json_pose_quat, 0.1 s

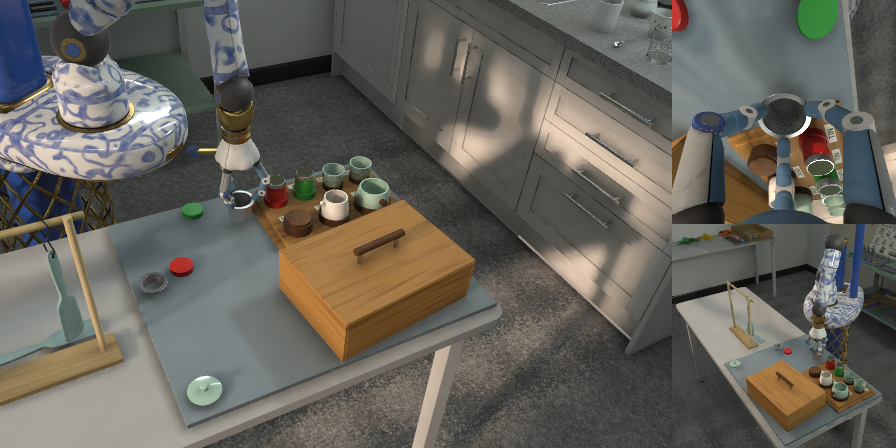R 378 52 94, 1 0 -100, 0 100 0, 51, tips 0 -31 146, 30 17 146, -30 17 146. Base. Camera 997 -916 979, -28 71 -64, 91 42 6
{"arm": {"position": [0.378, 0.052, 0.094], "rotation": [0.003, 0.002, 1.000, -0.001], "gripper": 0.051, "thumb": [0.000, -0.031, 0.146], "index": [0.030, 0.017, 0.146], "middle": [-0.030, 0.017, 0.146]}, "base": [0.000, 0.000, 0.000]}

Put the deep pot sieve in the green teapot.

{"arm": {"position": [0.416, 0.061, 0.126], "rotation": [-0.002, 0.002, 1.000, -0.001], "gripper": 0.036, "thumb": [0.000, -0.027, 0.145], "index": [0.023, 0.013, 0.145], "middle": [-0.023, 0.013, 0.145]}}
